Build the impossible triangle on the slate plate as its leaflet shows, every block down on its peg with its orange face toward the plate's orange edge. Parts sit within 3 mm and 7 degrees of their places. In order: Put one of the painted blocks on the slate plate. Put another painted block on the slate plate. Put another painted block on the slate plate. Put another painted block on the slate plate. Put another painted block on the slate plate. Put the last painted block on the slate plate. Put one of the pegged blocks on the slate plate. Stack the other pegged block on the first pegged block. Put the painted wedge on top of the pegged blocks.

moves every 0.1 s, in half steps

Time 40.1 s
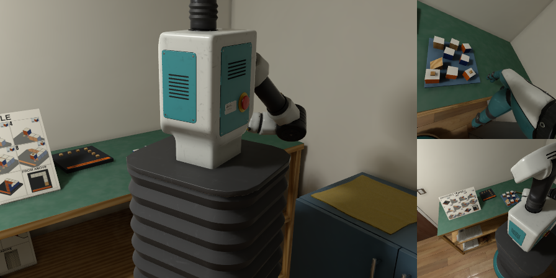C519 R483625614496600500500500600096t515488623i523606624m506606625r490540566l479539560e562591565

B503454576
B503453578
B504453579
B504454577
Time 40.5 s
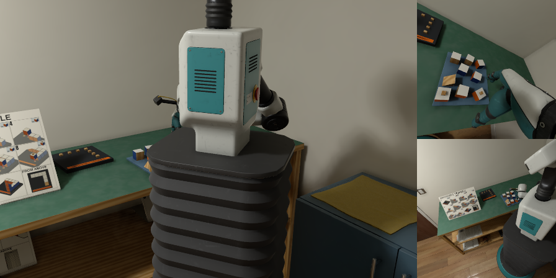C519 R466625627496600499478500598096t515488623i523606624m506606625r490540566l479539560e553592596

B503457571
B502462562
B501469551
B501476540
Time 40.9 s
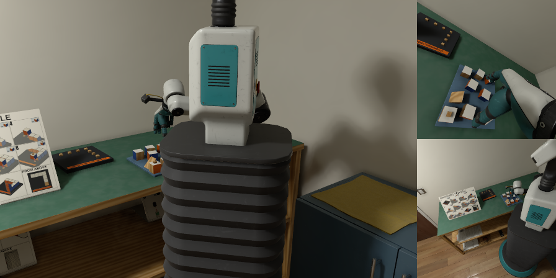C519 R450625635497600498462500592096t515488623i523606624m506606625r490540566l479539560e541592619

B501485525
B500493511
hold
hold
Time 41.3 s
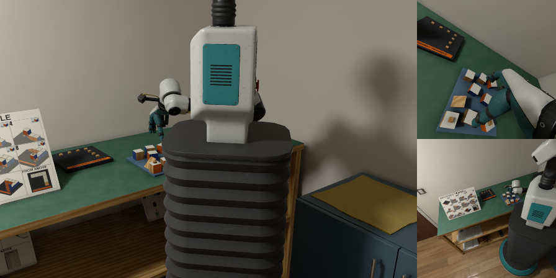C519 R447624635497600498459500591096t515488623i523606624m506606625r490540566l479539560e537593625

hold
hold
hold
hold
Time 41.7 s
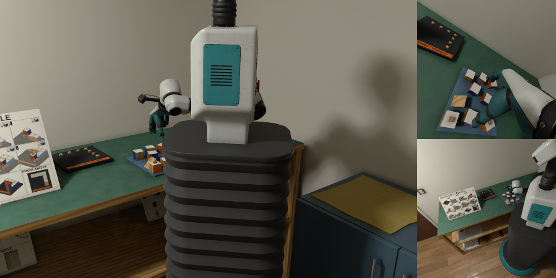C519 R447625635497600498459500591096t515488623i523606624m506606625r490540566l479539560e538591626

hold
hold
R504506489t500505501i500493501m500494500
R511518486501498497500t500512501i500485501m500488500
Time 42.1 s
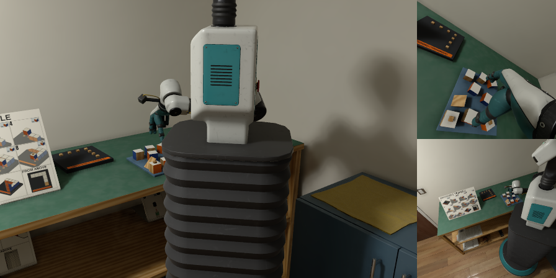C519 R448625635497600499459500591096t515491624i523601625m506603625r490540566l479539560e538592625

R524534476501496497500t500512501i501486501m500488500
R530542469503494497500t500513500i501489500m500488500
R535544465503494497500t500512500i500489500m500488500
R529538467503496497500t500513500i500489500m500488500
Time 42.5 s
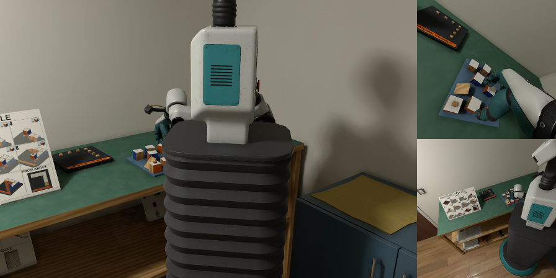C519 R454633630499600500455500590063t515507624i524584626m506587625r490540566l479539560e544600609

R522526475t500511500i500495500m500489500
R512516483t500510499i500497499m500496499r500501499l500500499
R505506491499498498500t500502500i500497500m500496500r500501500
Rt500507499i499494499m500495499r500500499
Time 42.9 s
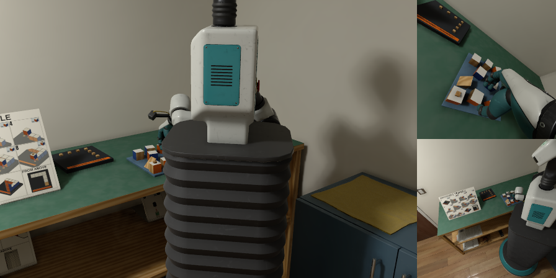C519 R457637627500600500454500589047t515517624i524578625m506579625r490540566l479539559e548602600

R497498497t501520497i499488499m500488498r500500497l500500498
Rt500505500i500498500m500498500r500499500l501500500
Rt500493501i501504501m500503501r500500501l500500501
hold
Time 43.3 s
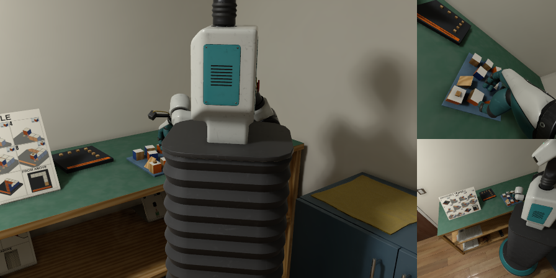C519 R457637627500600500454500589039t515521624i524576625m506575625r490540565l479539559e548602600

hold
Rm500501500
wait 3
R499498498
hold
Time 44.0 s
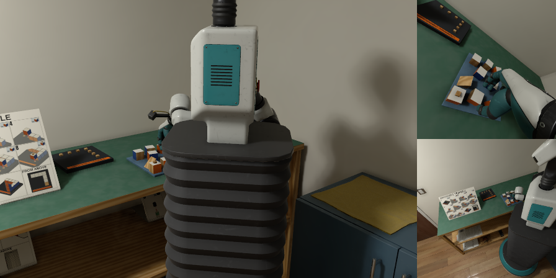C519 R457637627500600500454500589046t515516624i524577626m506577625r490540566l478539560e548601600

hold
hold
R493506499
R490516502503502501500
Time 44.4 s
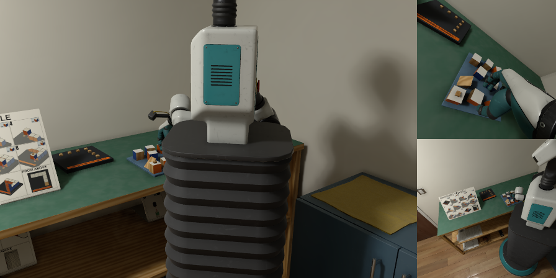C519 R457638627500600500454500589046t515516624i524577626m506577625r490540566l478539560e548601600

R492530501
R495540498
R498540496
R499532498
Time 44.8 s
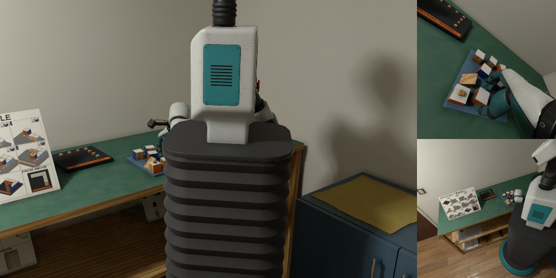C519 R456645627500600501455499589046t515516624i524577626m506577625r490540566l478539560e547604595

R499520498
R497512499
R497506499
hold
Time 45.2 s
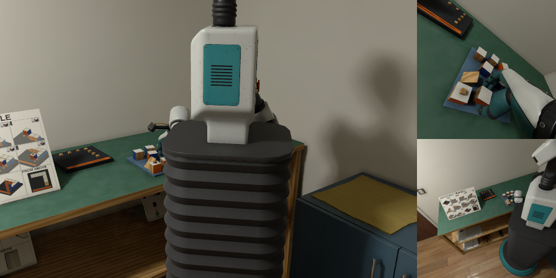C519 R456648628500600501455499589046t515516624i524577626m506577625r490540566l478539560e547604593

R497498497
hold
hold
Rt500512500i500487500m500488500
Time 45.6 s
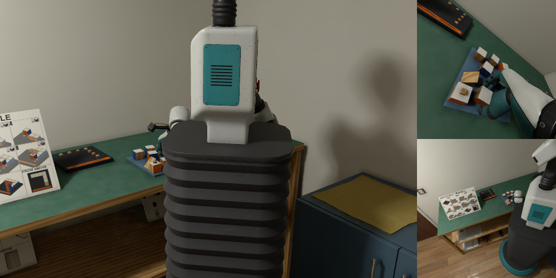C519 R456648627500600501455499589045t515517624i524577626m506577625r490540566l478539560e547604593

hold
Rt500512500i500487500m500488500
Rt500503499i499497499m500499499
Rt501511497i499495498m500497498r500500498l501500498
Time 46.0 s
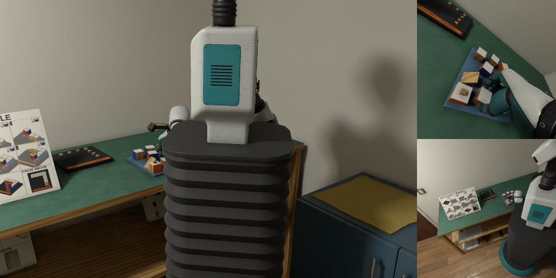C519 R456647628500600501455499589033t515521625i524568626m506569626r490540566l478539560e547604593

Rt502518495i498493497m500495497r500500497
R499490498t502519495i499491497m500493497l501501497
R499474498t502519495i499489497m500491497r500500497
R496450500t501518496r500500497l501500497
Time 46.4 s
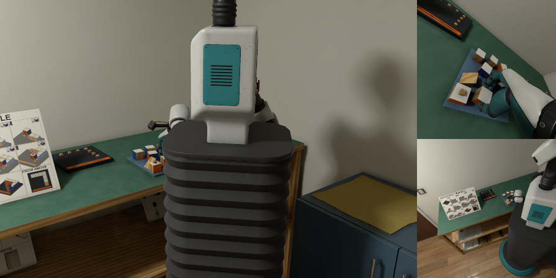C519 R456645628500600501455499589031t515523624i524569625m507569625r490540562l479540556e547604594

R492426501l500500498
R468424512500498500500r500500497l500500498
R433442530500494500500t502518496i498490498l500500498
R403468548500494500500
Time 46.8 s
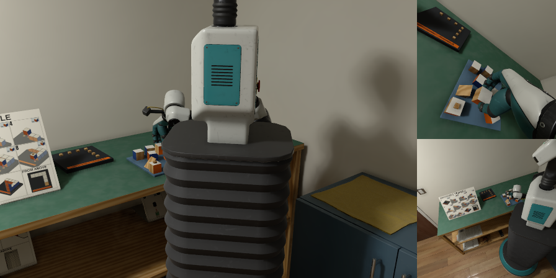C519 R449633632499600501453499588031t515523624i524568626m507569625r490540559l479540554e542603605

R388482557502492499500r500501498l500501498
R387492555500492500500
R388496553500492500500
R388500553500492500500r500501499l500501499
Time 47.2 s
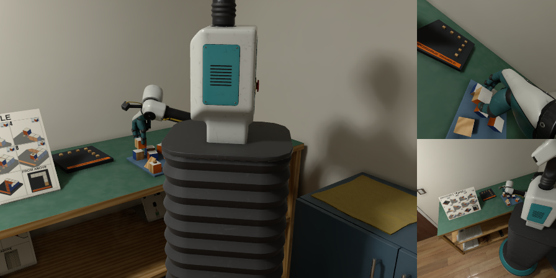C519 R427632643500600500449500586031t515523624i524568626m507569625r490541558l478541552e520607613

R390502552500492500500
R388506553498492501500
R390508552499492503500t503519495r499501499
R389512550501492502500
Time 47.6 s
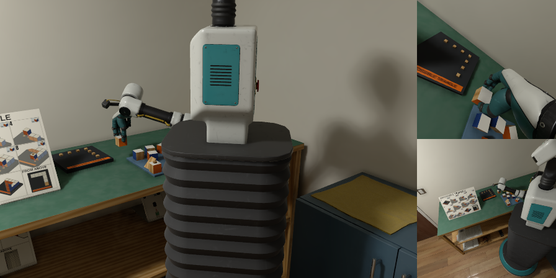C519 R406633653500600499444501583031t515523624i524569626m507569625r490542557l478541551e497607612

R390514548503492501500
R387516547503492501500
R389516546503492501500
R396516542503494501500
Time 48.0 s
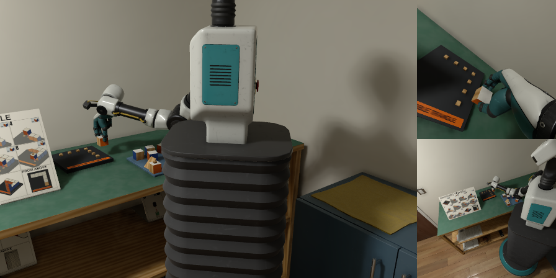C519 R384637663501600499440501580031t516523624i524569626m507569625r490542556l478541551e474602610

R409514537503494501500
R418512533
R435508525503496501500
R452506515503496503500
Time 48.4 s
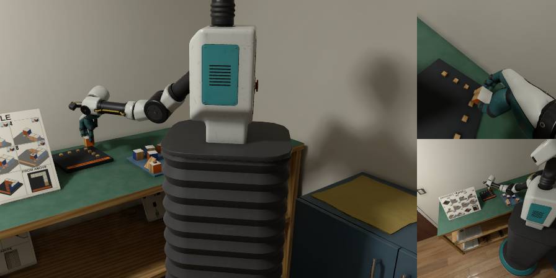C519 R369639670501600499438501578031t516523624i524569626m507569625r490542556l478541551e454589609

R471502509
R485502500501498502500
R493498499
hold
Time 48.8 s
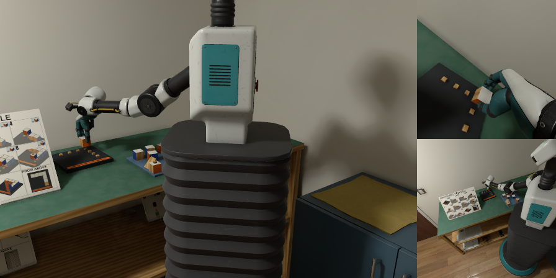C519 R365640671500600500437500578031t516523624i524569626m507569625r490542556l478541551e449583608

Rt501518496m499492498r500501499
hold
hold
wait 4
R505494498
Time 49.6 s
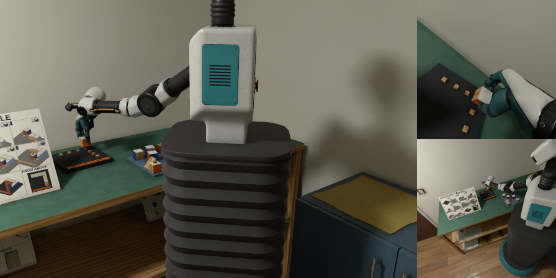C519 R365640671500600500437500578031t515523624i524569626m506569625r490543556l478542551e449583608

R507492497
hold
hold
hold
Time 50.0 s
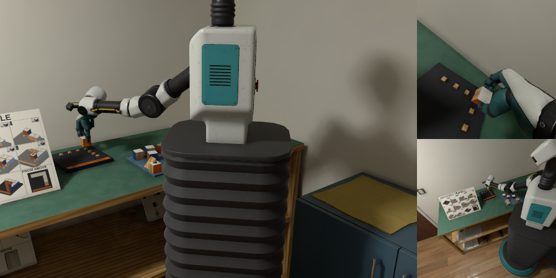C519 R366640671500600500437500578031t515523624i524569626m506569625r490543556l478542551e450584609

R503500501502498499500
R503506503502496499500
R503510503
R502510499
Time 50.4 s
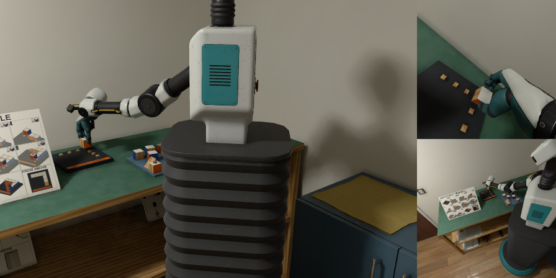C519 R366642672500600501436500576031t515523624i524569626m506569625r490543556l478542551e449583609

R501506497
R502506495
R503506497
R503506497
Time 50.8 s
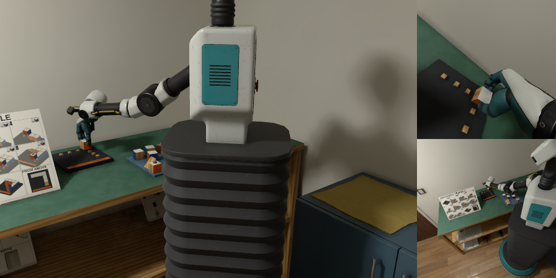C519 R366644671500600501436500576031t515523624i524569626m506569625r490543556l478542551e448583608

R503506497
R504508498
hold
Rt500519495
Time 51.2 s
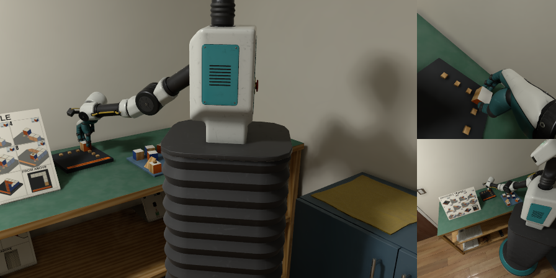C519 R366645671500600501436500576031t516523624i524569626m506569625r490543556l478542551e447582608

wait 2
Rt500509498i500495499m500496499
Rt501500500i500499500m500499500
Rt500498500i500502500m500502500
Rt500496500i500504500m500504500
R505496496t499493500i499509500m500509500r500499502l500500502
Rt499494500m500507500r501497503l500499504
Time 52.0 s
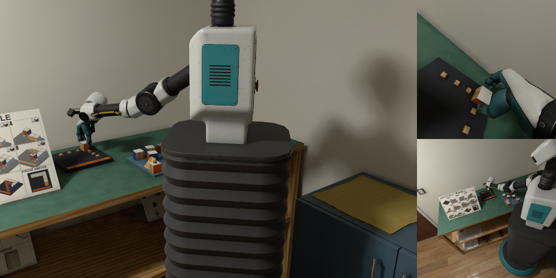C519 R366646672500600501436500577040t515518625i524573626m506573626r490543556l478542552e448582608

Rt500498500i500504500r500498506l500499503
Rt500501500r500499504l501498505
R503488497l501500503
R503472497m500499500r500500502l500500502
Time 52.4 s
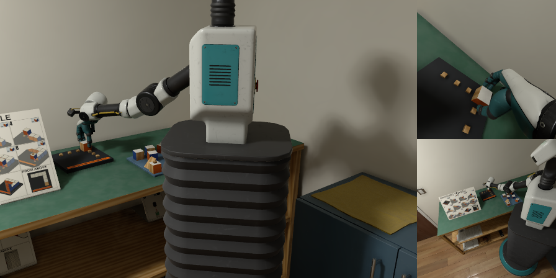C519 R366645671500600501436500577047t515516625i524578626m506578626r490540562l478540557e448582608

R511456500501504502500r500500502l500500502
R527444501499512503500r500500502
R556448503497526503500r500500502
R590462505496540506500r500500502
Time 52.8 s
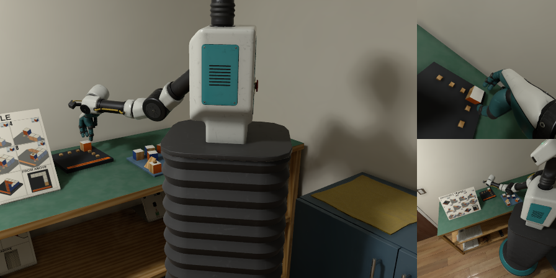C519 R370637672499600500442499581046t515516625i524578626m506577626r490540564l478540559e455589610

R614480505497550508500r500500502l501499501
R625490505497554508500
R627494504497556508500
R626496502497554508500
